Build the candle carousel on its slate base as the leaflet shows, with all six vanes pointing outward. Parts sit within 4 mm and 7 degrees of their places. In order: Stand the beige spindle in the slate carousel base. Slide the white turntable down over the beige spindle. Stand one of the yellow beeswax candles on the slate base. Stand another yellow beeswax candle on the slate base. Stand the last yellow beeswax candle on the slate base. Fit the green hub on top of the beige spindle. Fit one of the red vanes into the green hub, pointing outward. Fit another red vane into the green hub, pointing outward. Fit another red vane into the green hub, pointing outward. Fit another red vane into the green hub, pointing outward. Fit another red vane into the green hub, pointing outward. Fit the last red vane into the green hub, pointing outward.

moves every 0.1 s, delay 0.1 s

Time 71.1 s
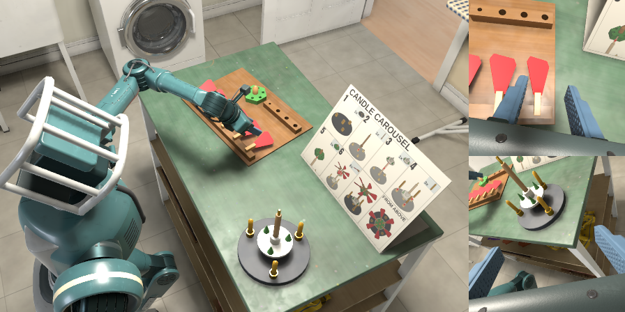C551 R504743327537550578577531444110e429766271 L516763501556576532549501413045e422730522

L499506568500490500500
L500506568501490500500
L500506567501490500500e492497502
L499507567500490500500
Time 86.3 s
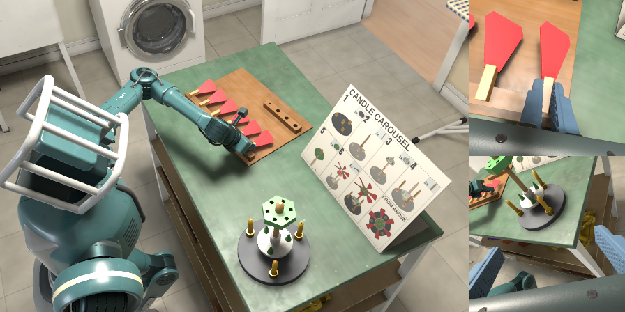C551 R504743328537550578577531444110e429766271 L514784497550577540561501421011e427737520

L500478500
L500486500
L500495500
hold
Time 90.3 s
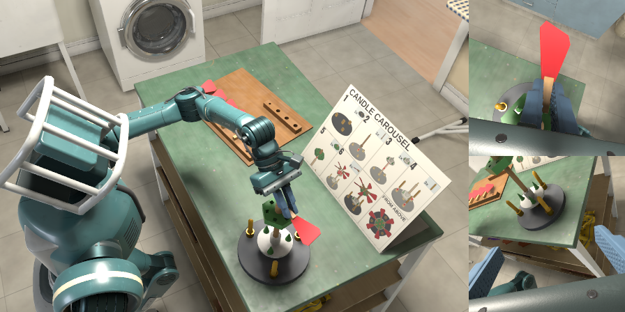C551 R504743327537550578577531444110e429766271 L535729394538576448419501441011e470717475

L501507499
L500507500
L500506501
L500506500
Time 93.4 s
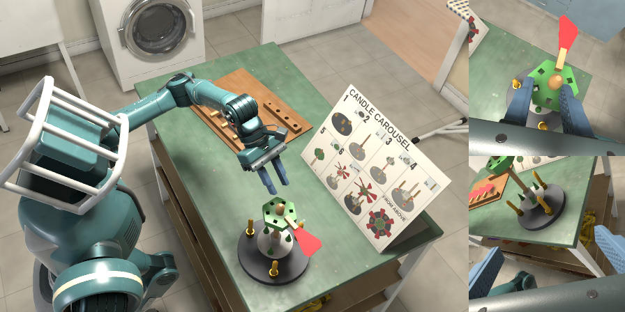C551 R504743327537550578577531444110e429766271 L527723412545576454428501431032e462715491

L487528565500473501500
L486530565500472501500
L486530564501472501500
L486531564501473502500
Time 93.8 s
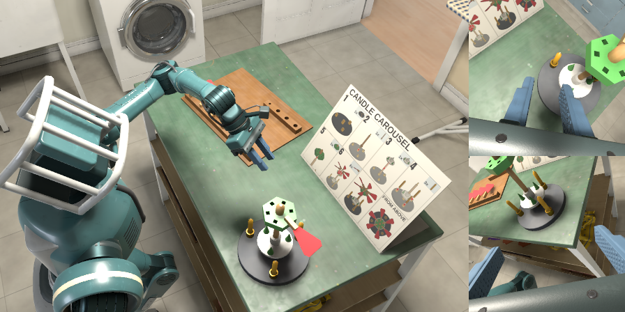C551 R504743328537550578577531444110e429766271 L522733438559576474459500409032e448720508

L486531564500473502500e462509525
L485532564500473501500
L484532565501472501500
L484533565501472501500
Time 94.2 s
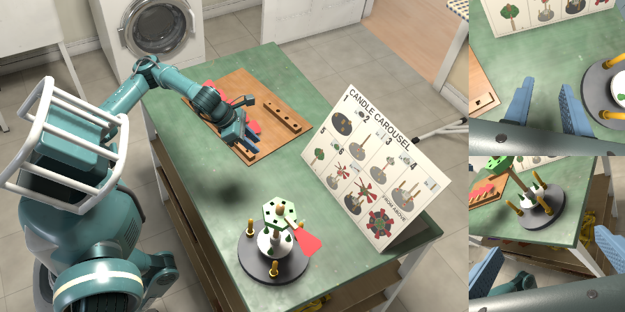C551 R504743328537550578577531444110e429766271 L515745464564577498497500400032e432724518

L485532563500473501500
L484532562500474501500
L484530559500475501500
L485528553501477501500e480504504
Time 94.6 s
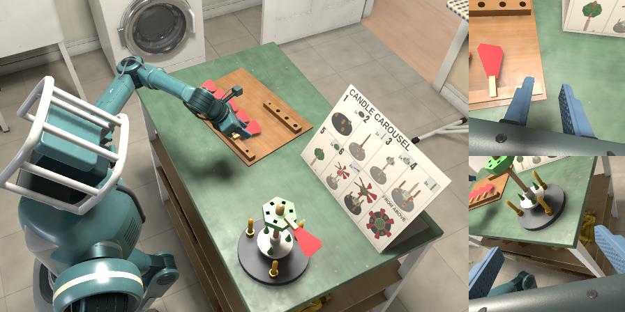C551 R504743327537550578577531444110e429766271 L507761494557578525540500408032e415730524

L489521542501482501500
L492515530501487500500
L495508515500493500500
L498503505
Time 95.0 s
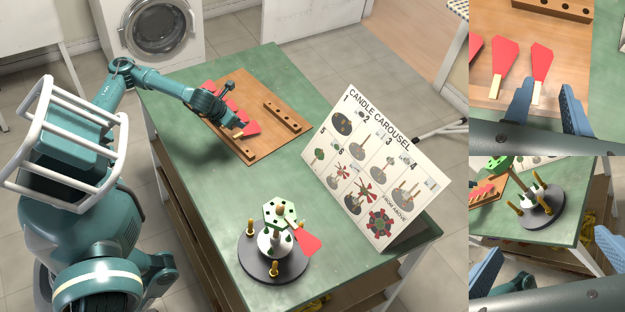C551 R504743328537550578577531444110e429766271 L503768509550578537559501419032e411731525

hold
hold
hold
hold
hold
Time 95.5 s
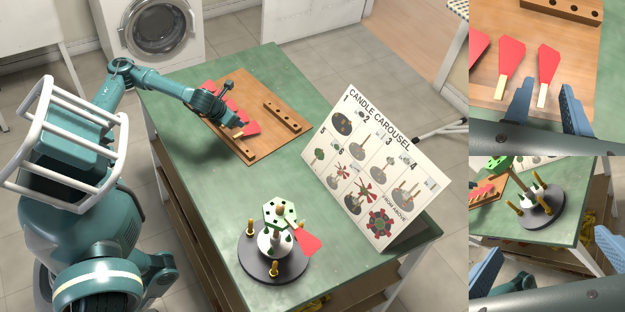C551 R504743327537550578577531444110e429766271 L503769511549578538561501421032e410731525

L500499499
hold
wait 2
L502510500
L504520501
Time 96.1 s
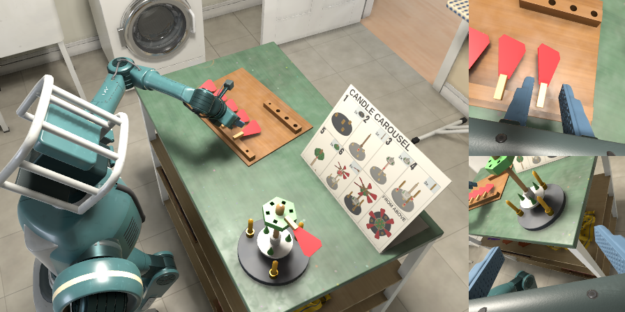C551 R504743327537550578577531444110e429766271 L503769510549578538561501421032e410731525

L504530502
L502532501
L500529500
L500522500
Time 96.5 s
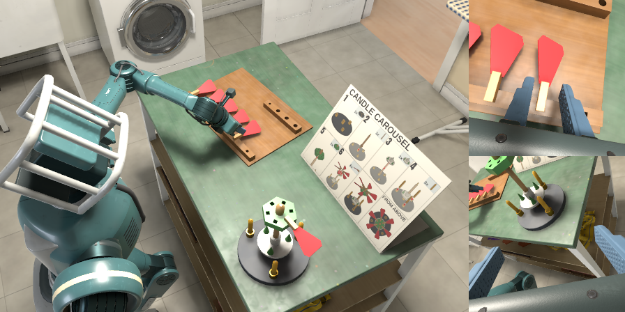C551 R504743327537550578577531444110e429766271 L504779511549578539561501421032e411735525

L500513500
L500506500
hold
hold
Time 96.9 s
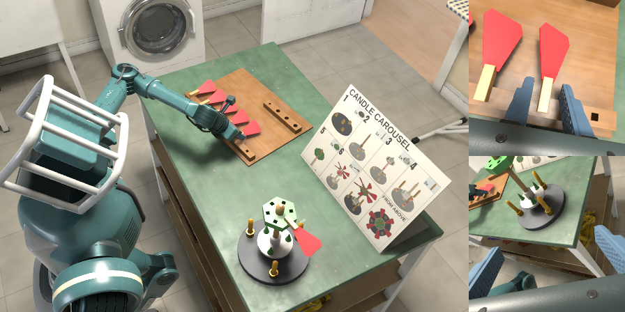C551 R504743328537550578577531444110e429766271 L504786511549578539561501421032e411737524

L500500500500500500468
hold
hold
hold
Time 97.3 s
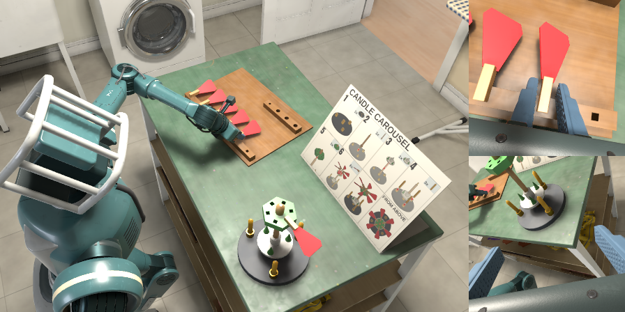C551 R504743327537550578577531444110e429766271 L504786511549578539561501421014e411737524

hold
hold
hold
L500498499501500499500
L500495499501500498500
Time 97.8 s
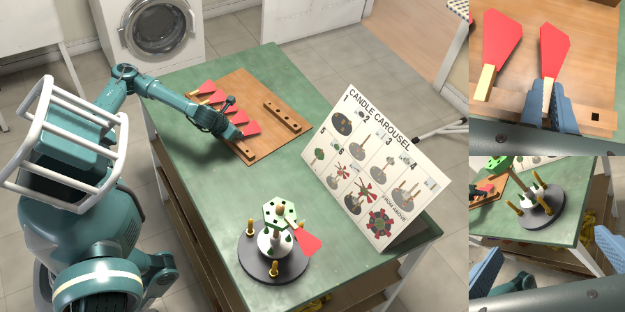C551 R504743328537550578577531444110e429766271 L504786511549578539561501421011e411737524

L500491499501500498500
L500487499
L500482500
L500478500
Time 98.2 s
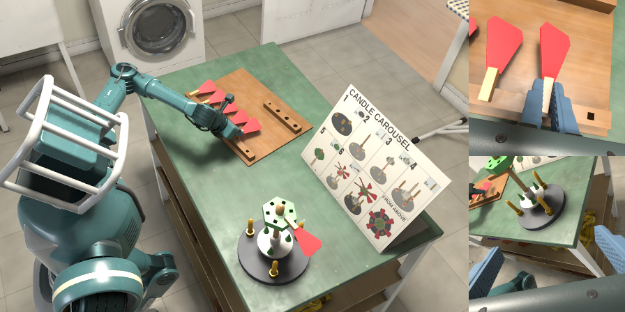C551 R504743328537550578577531444110e429766271 L504782511550577540561501421011e411736525

L500484500
hold
hold
hold
hold
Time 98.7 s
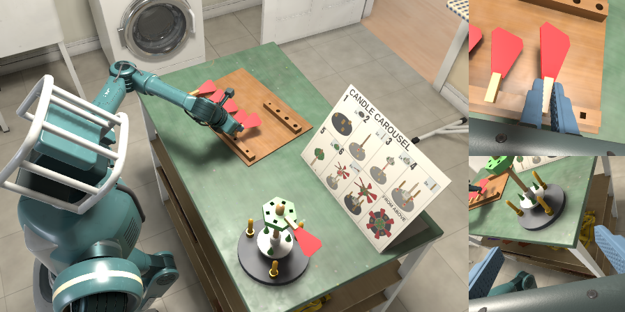C551 R504743327537550578577531444110e429766271 L504777511550577540561501421011e411734525

hold
L500501501
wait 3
L501486497e504492500
L504472492500501500500
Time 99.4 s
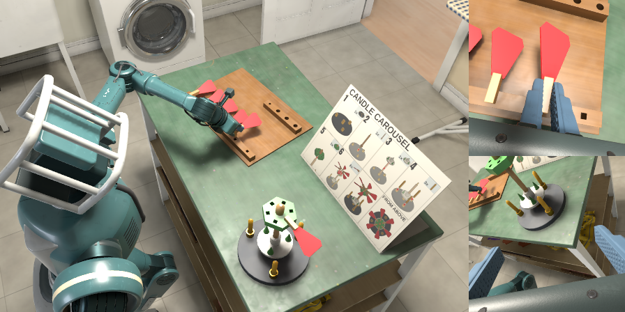C551 R504743327537550578577531444110e429766271 L504777511550577540561501421011e411735525

L509466482500503500500
L513471473500504500500
L519470463500504500500
L523468456500505500500
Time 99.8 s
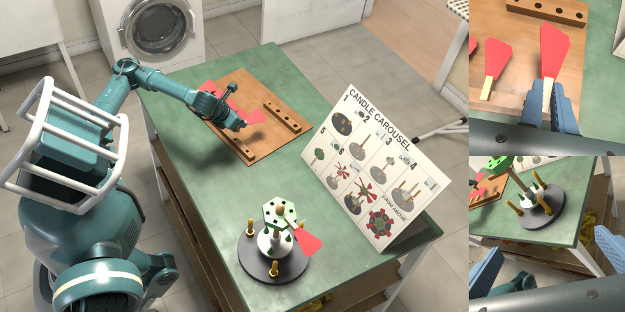C551 R504743328537550578577531444110e429766271 L507765504552577538558501419011e417731524

L526465450500506500500
L526465449500507499500
L527464447500507499500e545482474
L526464446500507499500e544478469
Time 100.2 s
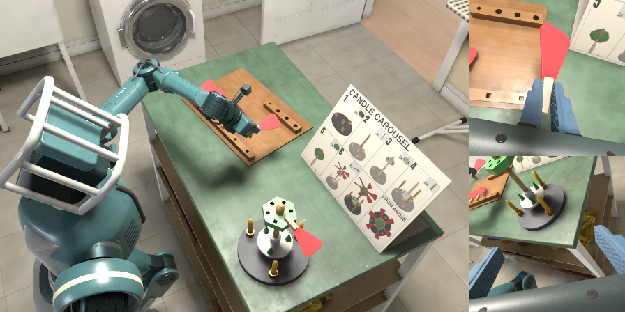C551 R504743328537550578577531444110e429766271 L518751485555577533552500414011e435727517

L526465446500507500500
L525465445500508500500
L525466444500508499500
L524467443500508499500
